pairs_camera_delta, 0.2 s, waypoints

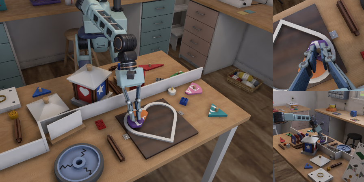R -5 95 875, 13 98 16, -93 17 -32, 12. Base. Camera 674, 4 -79 -62

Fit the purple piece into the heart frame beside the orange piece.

position x=-1 y=+5 z=+4 grip=-12
